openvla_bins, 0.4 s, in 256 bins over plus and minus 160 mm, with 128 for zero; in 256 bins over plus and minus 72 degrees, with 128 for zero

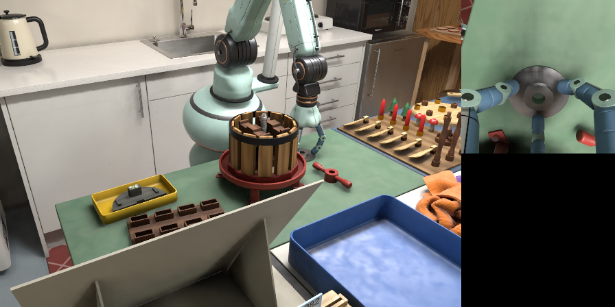R 218 -11 1207, 0 88 47, 50 41 -76, 54, tips 0 -35 146, 31 18 147, -30 18 147. Base. Camera 576, -1 -88 -47

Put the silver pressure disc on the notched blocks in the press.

128 128 128 128 128 128 56 128 138 128 119 123 128 137 123 128 128 128 128
